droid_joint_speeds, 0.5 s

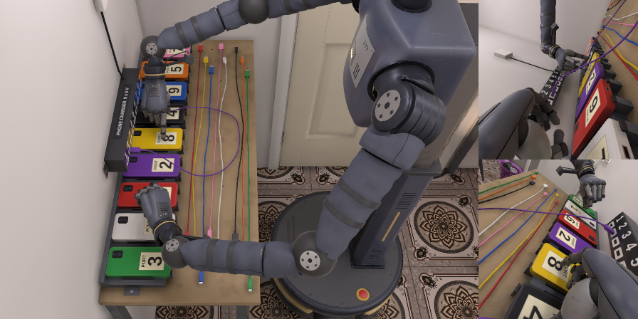R joints 61 15 -69 35 105 -69 -84, 618 -103 50, -5 4 -100, 0 100 4, 65, tips 16 -5 124, 15 105 124, 7 44 74, -10 40 66, -21 39 59. L joints 31 35 -39 61 136 -48 -135, 631 196 80, 64 -42 -64, 2 85 -53, 1, tips 17 -35 106, 18 -58 108, 6 -43 74, -10 -40 66, -21 -39 59. Torso joints 820. Base. Camera 368 805 1144, 2 -58 -82, -100 -3 0

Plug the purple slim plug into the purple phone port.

[0.00, 0.05, 0.00, 0.12, -0.02, 0.00, 0.08, 0.45, -0.003, 0.021, 0.003, 0.000, -0.020, 0.004, 0.000, 0.000, 0.000, 0.000, 0.000, 0.000, 0.000, 0.000, 0.000, 0.00, 0.00, 0.00, 0.00, 0.00, 0.00, 0.00, 1.00, 0.000, 0.000, 0.000, 0.000, 0.000, 0.000, 0.000, 0.000, 0.000, 0.000, 0.000, 0.000, 0.000, 0.000, 0.000, 0.000, 0.000, 0.000, 0.000]
